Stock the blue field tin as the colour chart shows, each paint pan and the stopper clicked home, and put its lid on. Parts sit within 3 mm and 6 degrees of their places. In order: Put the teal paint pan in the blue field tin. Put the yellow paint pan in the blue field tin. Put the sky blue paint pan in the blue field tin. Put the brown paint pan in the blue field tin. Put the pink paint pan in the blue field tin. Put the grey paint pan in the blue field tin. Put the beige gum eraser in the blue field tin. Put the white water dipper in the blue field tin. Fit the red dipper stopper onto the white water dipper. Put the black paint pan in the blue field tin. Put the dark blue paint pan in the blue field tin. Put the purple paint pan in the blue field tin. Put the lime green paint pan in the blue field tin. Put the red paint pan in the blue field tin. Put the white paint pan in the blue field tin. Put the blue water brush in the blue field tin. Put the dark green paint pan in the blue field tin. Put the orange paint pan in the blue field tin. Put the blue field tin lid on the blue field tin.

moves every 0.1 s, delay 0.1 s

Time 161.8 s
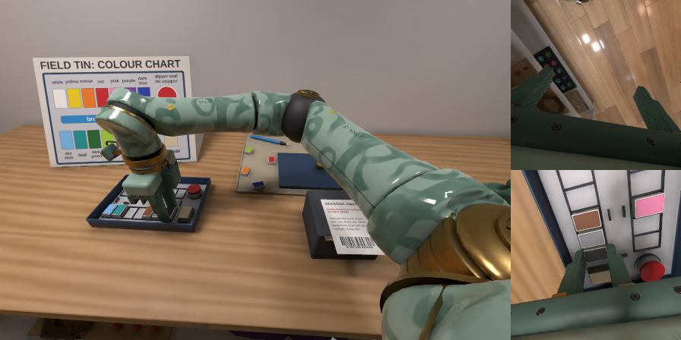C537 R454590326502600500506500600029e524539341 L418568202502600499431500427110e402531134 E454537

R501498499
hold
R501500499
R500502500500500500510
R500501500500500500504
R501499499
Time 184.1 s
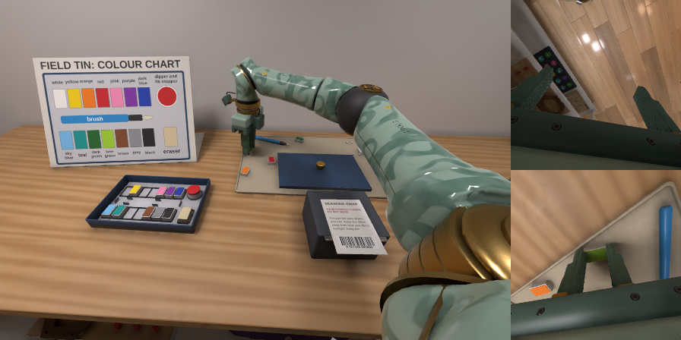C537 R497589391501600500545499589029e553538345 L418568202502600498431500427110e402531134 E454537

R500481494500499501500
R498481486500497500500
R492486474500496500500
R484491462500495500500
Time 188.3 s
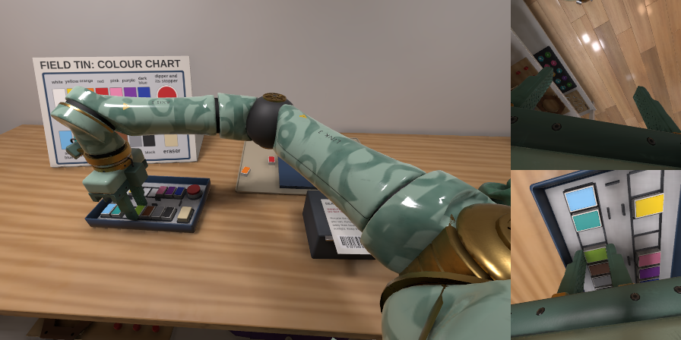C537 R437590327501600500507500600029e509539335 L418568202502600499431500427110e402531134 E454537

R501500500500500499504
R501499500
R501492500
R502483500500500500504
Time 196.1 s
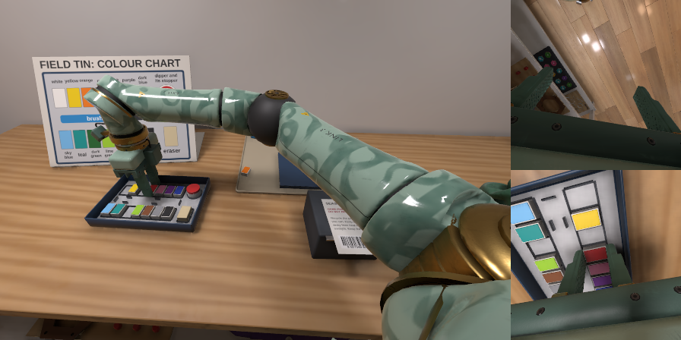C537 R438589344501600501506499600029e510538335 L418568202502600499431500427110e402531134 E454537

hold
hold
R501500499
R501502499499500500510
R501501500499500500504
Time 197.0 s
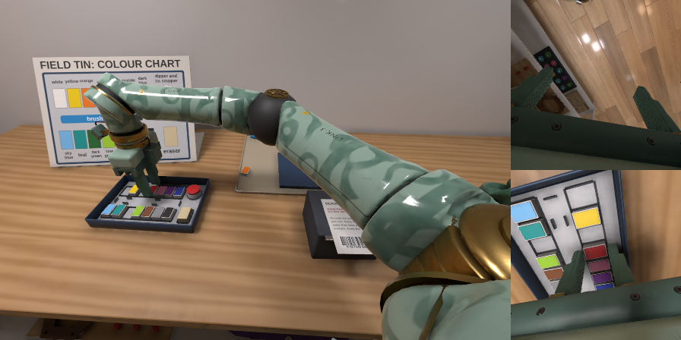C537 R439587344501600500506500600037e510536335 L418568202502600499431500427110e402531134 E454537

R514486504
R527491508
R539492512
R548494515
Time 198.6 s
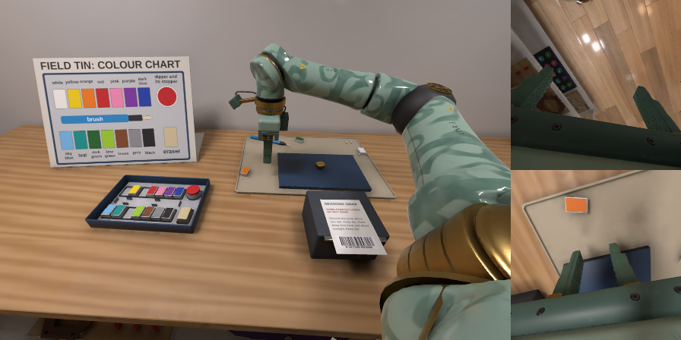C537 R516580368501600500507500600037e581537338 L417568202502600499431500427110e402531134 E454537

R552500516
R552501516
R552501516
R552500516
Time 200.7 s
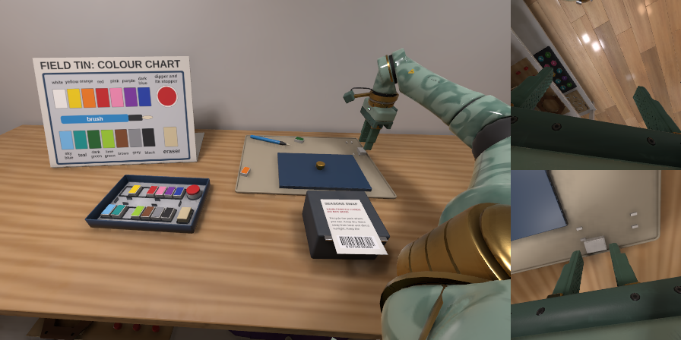C537 R588586391501600500508500600037e605543321 L418568202502600499431500427110e402531134 E454537

R500510500
R500509500
R500505500
hold
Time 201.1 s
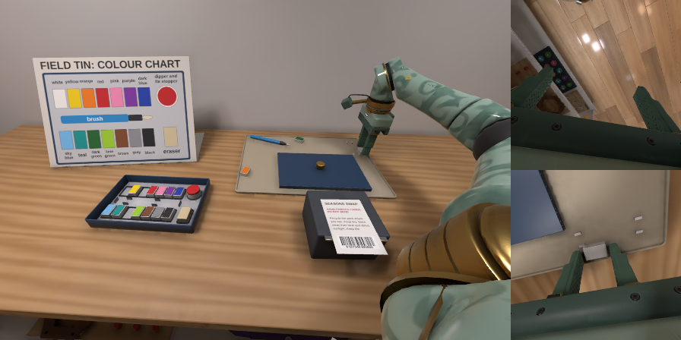C537 R587590391501600500508500600037e605543321 L418568202502600499431500427110e402531134 E454537

hold
R500499499500499501463
hold
R500499500500500500500
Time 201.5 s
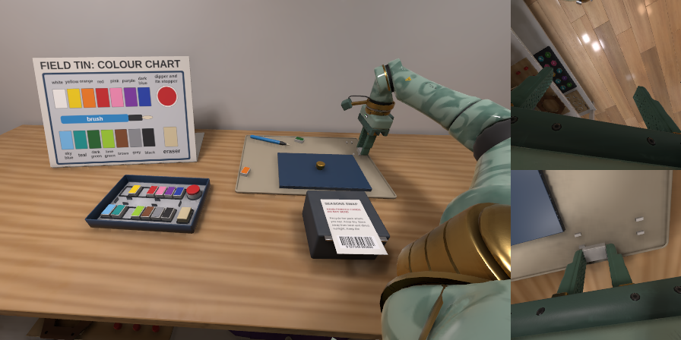C537 R587590391501600500507500600029e605543321 L418568202502600499431500427110e402531134 E454537

hold
R500498500
R501492499
R499485499
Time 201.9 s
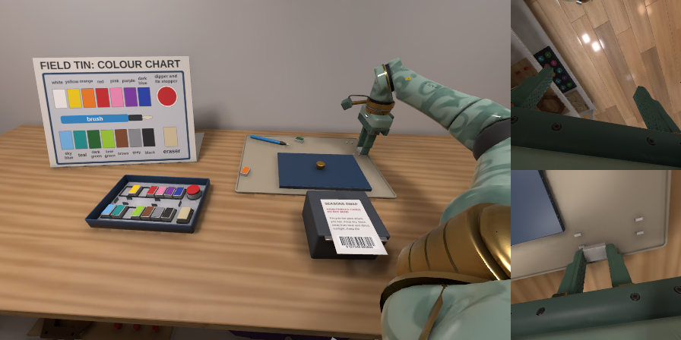C537 R587589391501600500507500600029e605543321 L418568202502600499431500427110e402531134 E454537

R492483497
R482486494
R468490491
R457491488
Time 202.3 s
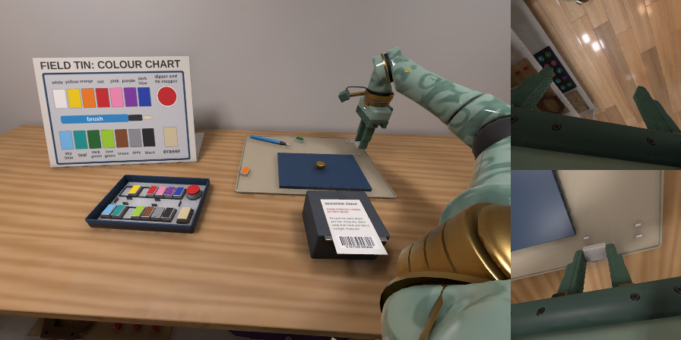C537 R579583389501600501507499600029e604542322 L418568202502600499431500427110e402531134 E454537

R450492486
R448493485
R448495485
R447496485
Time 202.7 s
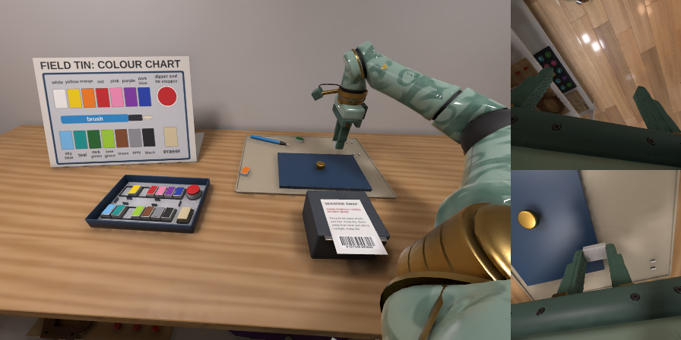C537 R558580383501600501507499600029e600541326 L418568202502600498431500427110e402531134 E454537

R447497485
R447497485
R448497485e476493517
R447497485e473491518
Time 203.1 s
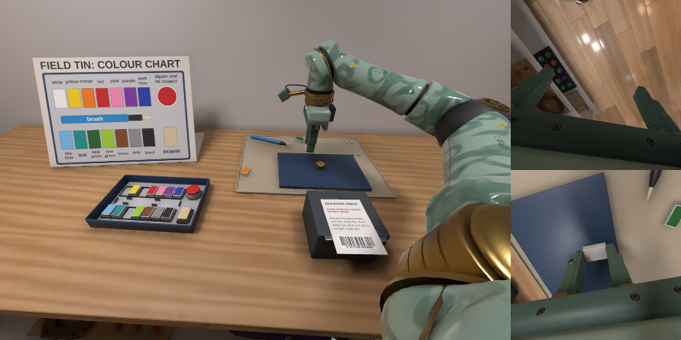C537 R535580376501600500507499600029e591539333 L417568202502600498431500427110e402531134 E454538

R448497485e470491517
R448498486
R448498485
R448498485
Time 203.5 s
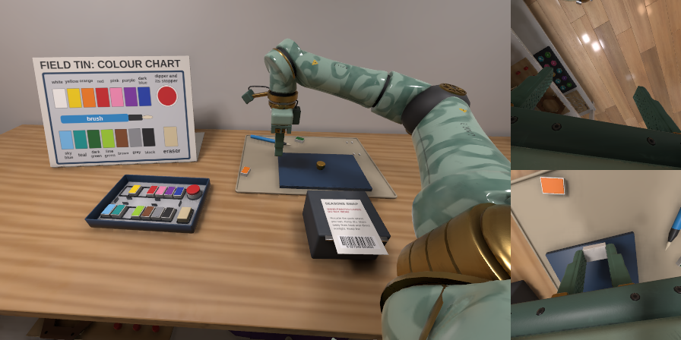C537 R512578370502600501507499600029e577535340 L418568202502600498431500427110e402531134 E454537

R447499485
R447500486499499501500
R448500486
R448499485500500501500
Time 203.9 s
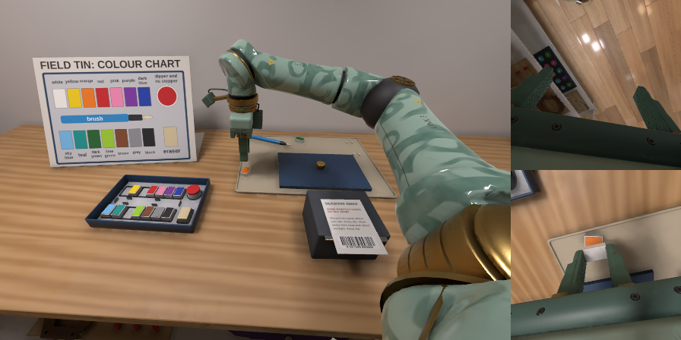C537 R489579364501600500507500600029e558534344 L418568202502600498431500427110e402531134 E454537

R447499485
R447500486
R448501486
R448501486
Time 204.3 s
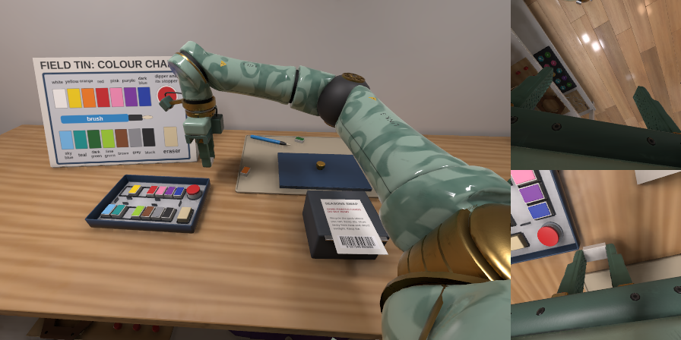C537 R467579357501600500507500600029e537533344 L418568202502600498431500427110e402531134 E454537

R447501486
R447501486
R448502486
R448502486500500501500
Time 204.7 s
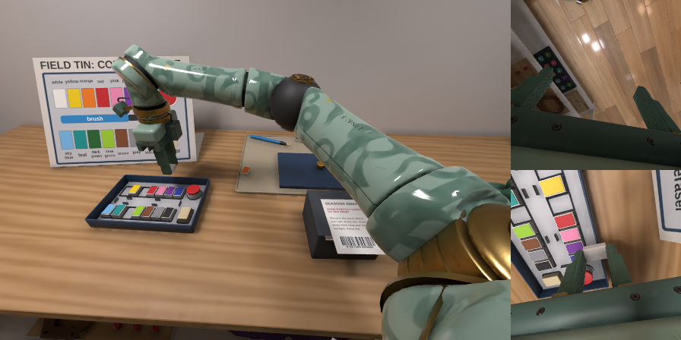C537 R444580351501600500507500600029e514532337 L418568202502600498431500427110e402531134 E454537

R450503487
R453505488
R464506491
R477506495
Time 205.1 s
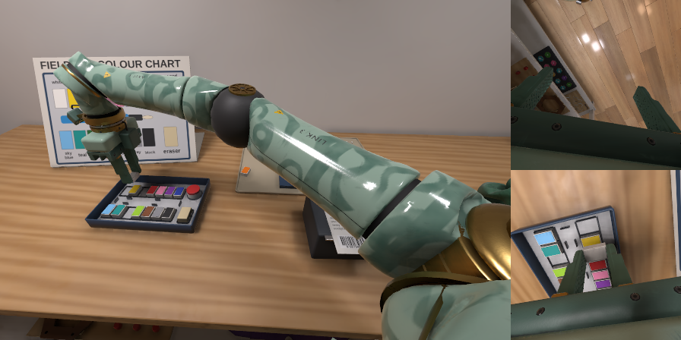C537 R425582345501600500507500600029e492533321 L418568202502600498431500427110e402531134 E454537

R490504499
hold
hold
hold
R500507501500499500500
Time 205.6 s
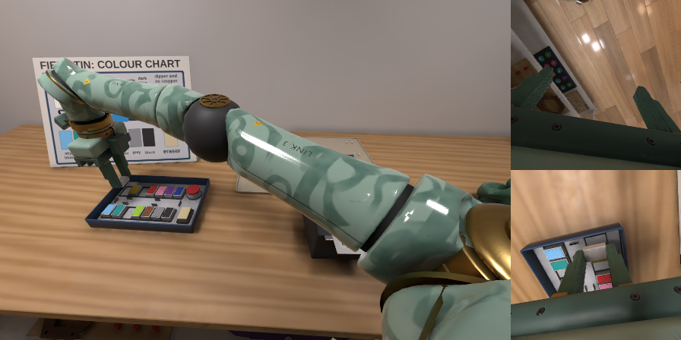C537 R422583345500600500507500600029e488534317 L418568202502600499431500427110e402531134 E454537

R499514502
R499515501
R500510500
R501505500
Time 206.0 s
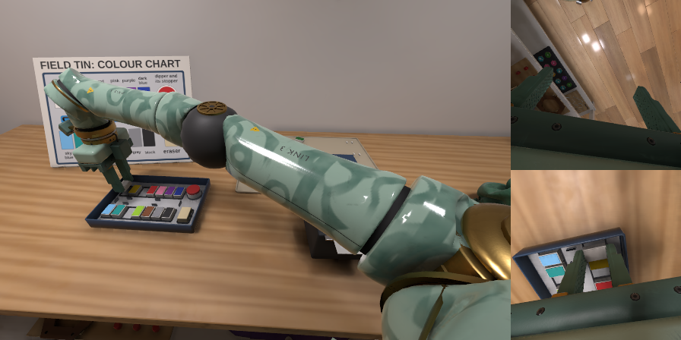C537 R421588345501600500506500600029e488537316 L418568202502600499431500427110e402531134 E454537

R502504500
R502506500
R501507500
R500508500
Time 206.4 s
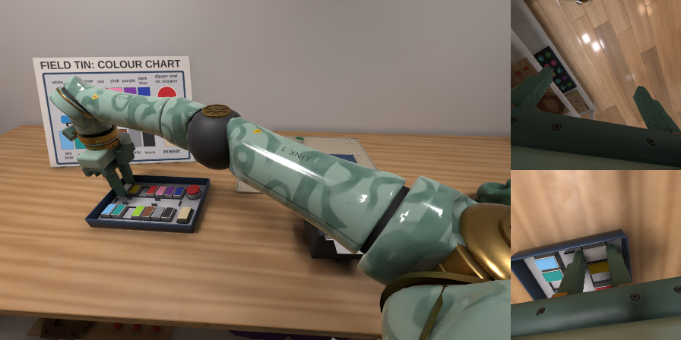C537 R422590346500600500506500600029e489538318 L418568202502600499431500427110e402531134 E454537

R500508500
R500502500
R500496500
R500494500
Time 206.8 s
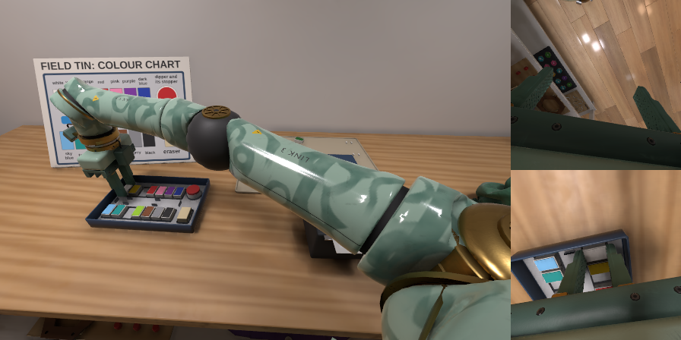C537 R422590345501600501506499600029e488538317 L418568202502600499431500427110e402531134 E454537

hold
hold
hold
R502501499
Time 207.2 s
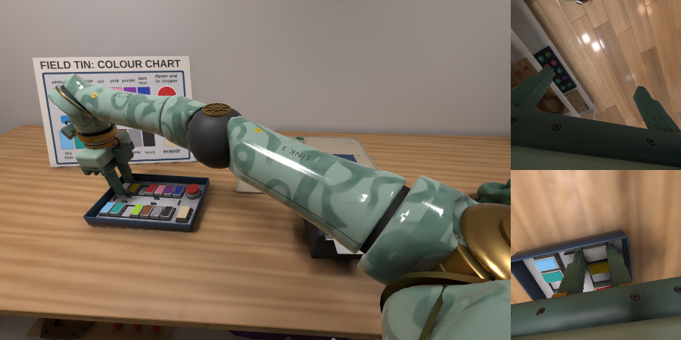C537 R421589346500600501506499600029e489537317 L418568202502600499431500427110e402531134 E454537

R502502499499500499510
R502502499499500500503
R501499498
R501491499
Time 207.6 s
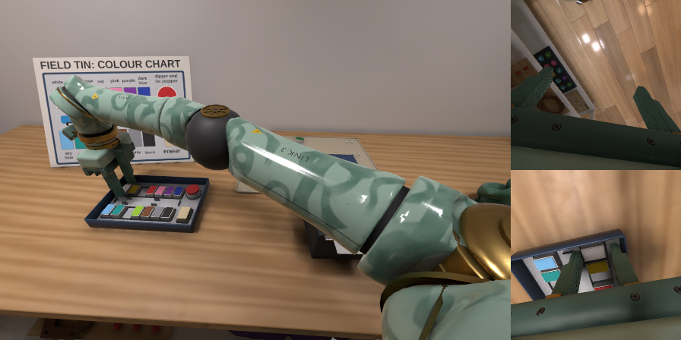C537 R421590345500600500506500600032e489537318 L418568202502600499431500427110e402531134 E454537

R502482500500500499487
R508480501
R517482503
R532486509500502500500
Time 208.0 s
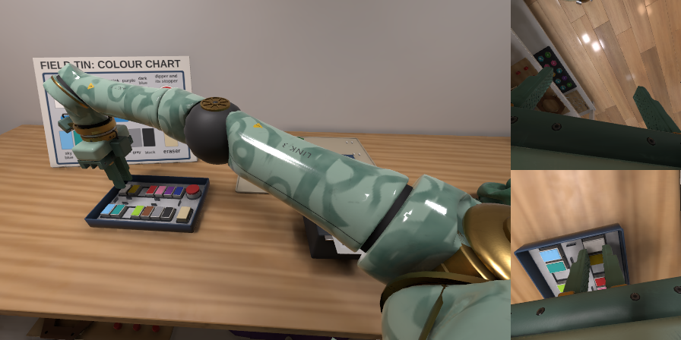C537 R424583346501600500506500600019e493533322 L418568202502600499431500427110e402531134 E454537

R545489512500503501500
R553491515500503500500e558501539
R555492517500504500500
R554493520499505500500
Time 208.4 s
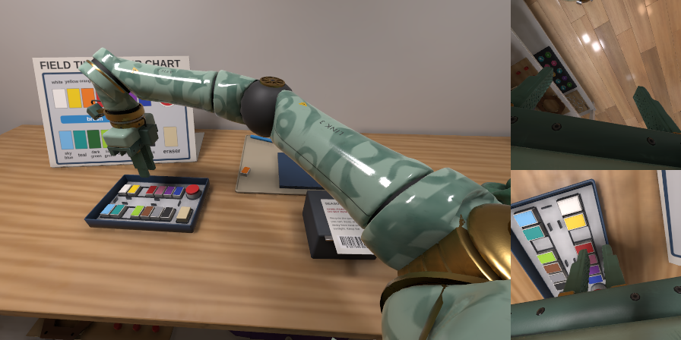C537 R442579351500600501510499599019e516533338 L418568202502600499431500427110e402531134 E454537

R553494521499505499500
R553495523499505499500
R552496525500505499500
R551496528500505499500
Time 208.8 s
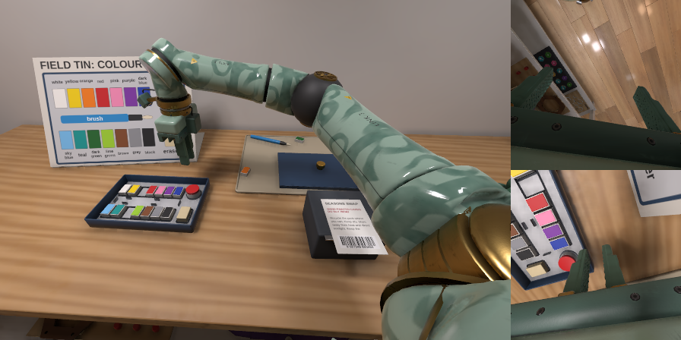C537 R465577361500600501518499598019e537532344 L418568202502600499431500427110e402531134 E454537

R550496530500505499500
R548497532500505500500
R545499534500505500500
R542501538500506499500
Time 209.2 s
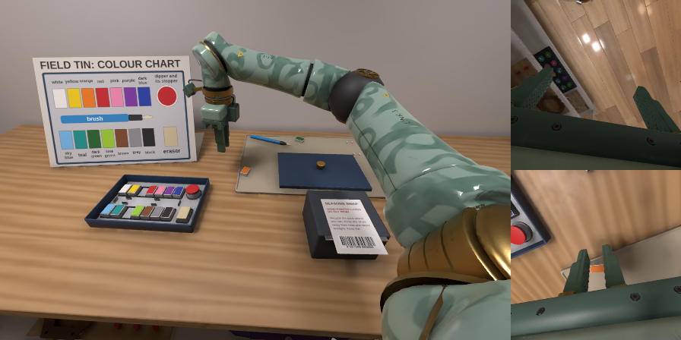C537 R485576374500600501525499597019e552532345 L418568202502600499431500427110e402531134 E454537

R539502540500506499500
R536504542500506500500
R533506544500506500500
R527510546500506499500
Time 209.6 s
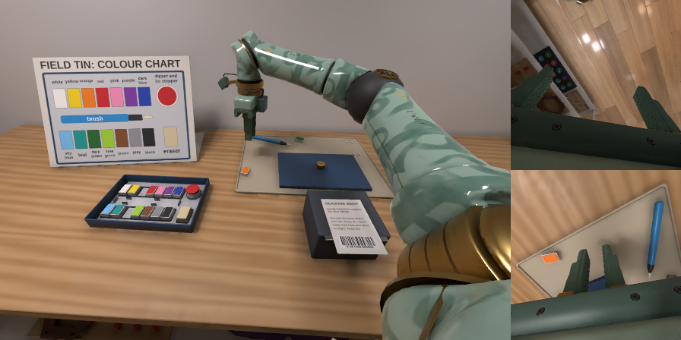C537 R502577392500600500533500594019e555532344 L418568202502600499431500427110e402531134 E454537

R520513545501505499500
R512515534501504500500
R506513521501503500500
R502508510
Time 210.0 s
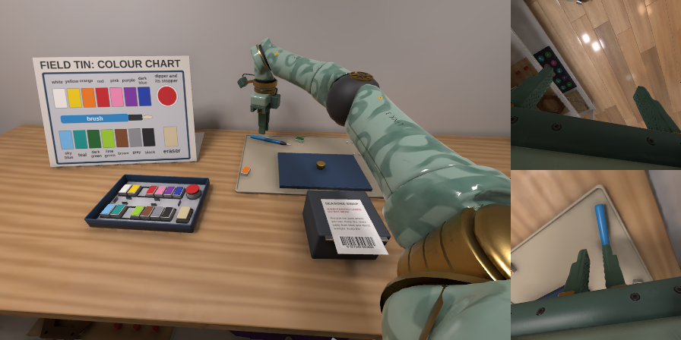C537 R510583408500600499540501592019e542534345 L418568202502600499431500427110e402531134 E454537

hold
hold
hold
R499508500501501500500
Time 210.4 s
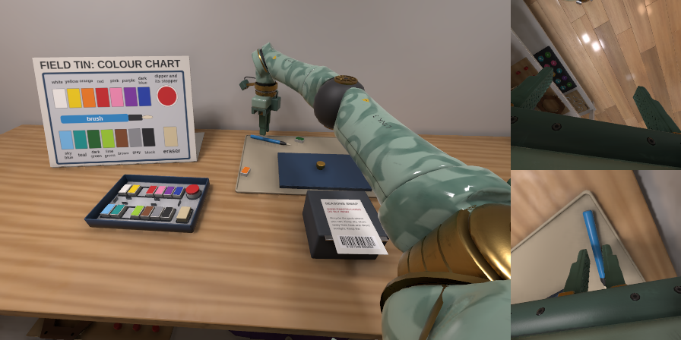C537 R510584410501600500541500591019e541534345 L418568202502600499431500427110e402531134 E454537

R499516500
R500516500
R500511500
R500505500
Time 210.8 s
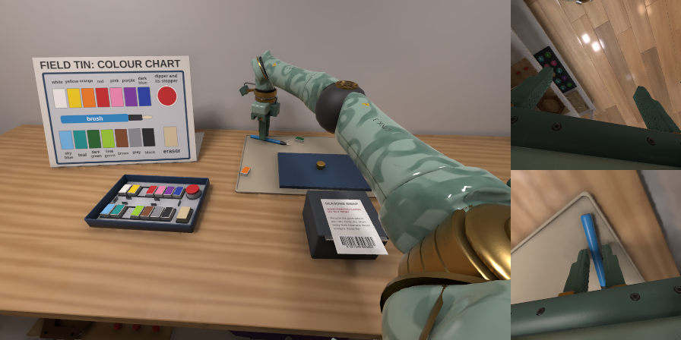C537 R510590410501600501541499591019e542537345 L418568202502600498431500427110e402531134 E454537

hold
R500500499
R500500499500500500481
hold
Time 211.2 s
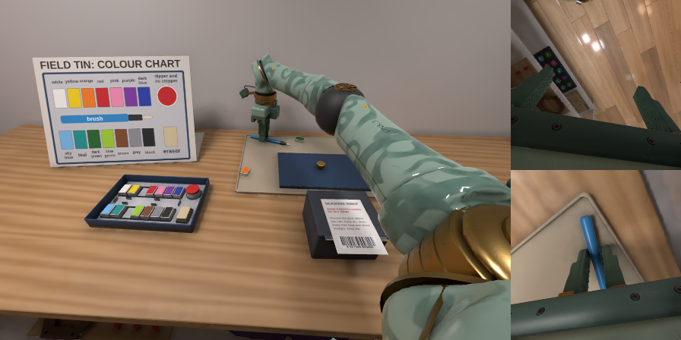C537 R509591410501600501541499591016e542538345 L418568202502600499431500427110e402531134 E454537

hold
hold
R500497500
R500490500
R500481498
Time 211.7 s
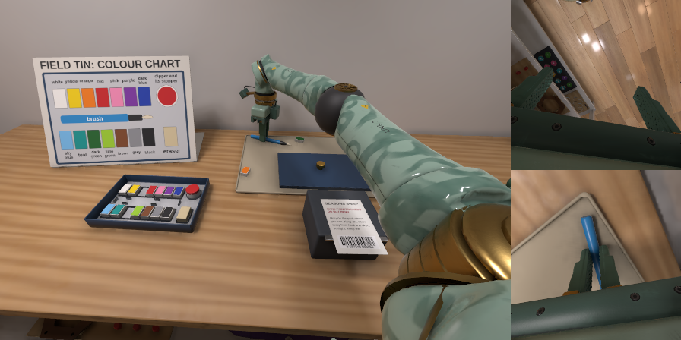C537 R509590410501600501541499591012e541537345 L418568202502600499431500427110e402531134 E454537

R499477493500499500500
R497478486500498500500
R492484474500497500500
R485488461500495500500
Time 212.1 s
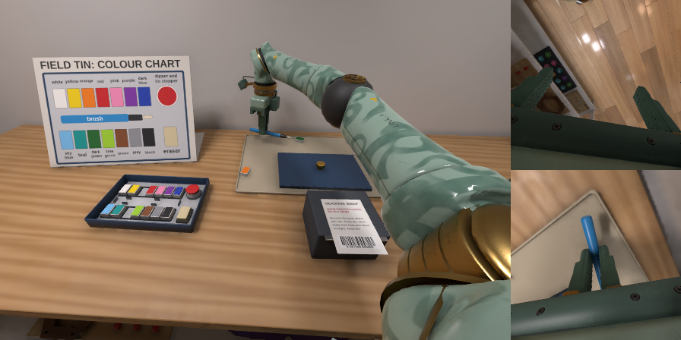C537 R508581406501600501540498592012e549533345 L418568202502600499431500427110e402531134 E454537

R479492454499495500500
R474495453499495500500
R469497454499495500500
R466498455499495500500
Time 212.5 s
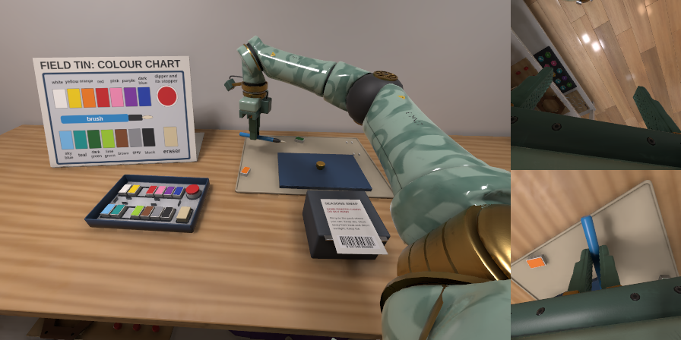C537 R498579387501600502533498595012e556532344 L418568202502600498431500427110e402531134 E454537

R464499457499495500500
R462499460499495500500
R460499461499495500500
R459499463499495500500e470504500
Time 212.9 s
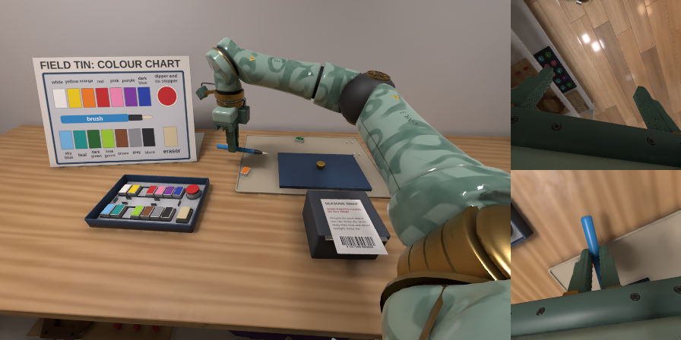C537 R482578370501600501525498597012e548532345 L418568202502600498431500427110e402531134 E454537

R457499465499495501500
R456500467500495501500
R455500468500495500500
R455500470500495500500
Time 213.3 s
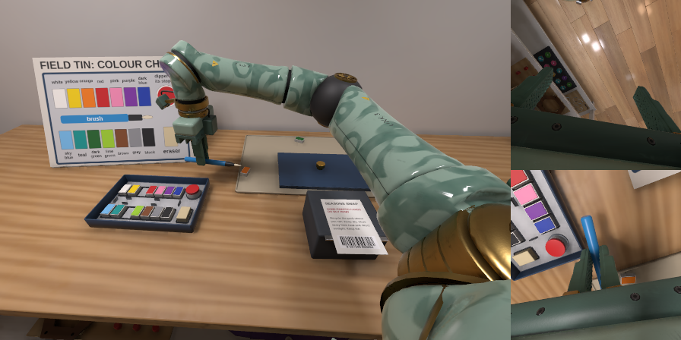C537 R464578355501600501518499598012e532533343 L418568202502600498431500427110e402531134 E454537

R455500471500495501500
R454501472500495501500
R455503475500496501500
R458506477500496501500
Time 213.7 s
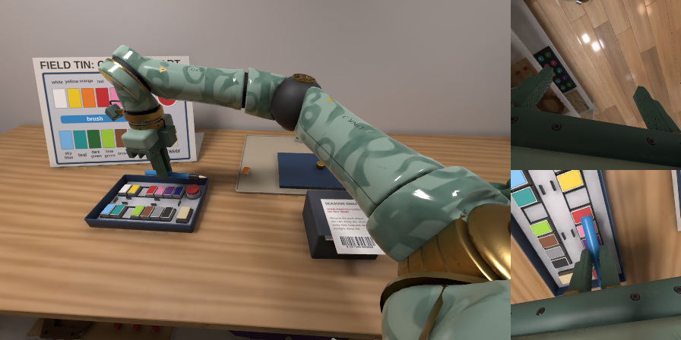C537 R444579342502600501511499599012e513532336 L418568202502600498431500427110e402531134 E454537

R470508484500497501500
R482509491501498501500
R492507496
R498502499500499500500
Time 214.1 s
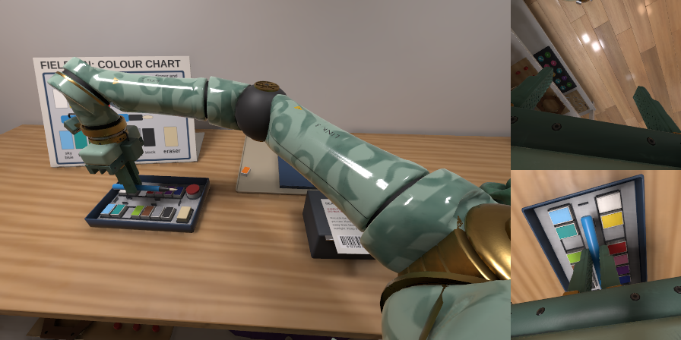C537 R432583336501600501507499600012e504534331 L418568202502600498431500427110e402531134 E454537

hold
R501499500
R500501500
R499507500
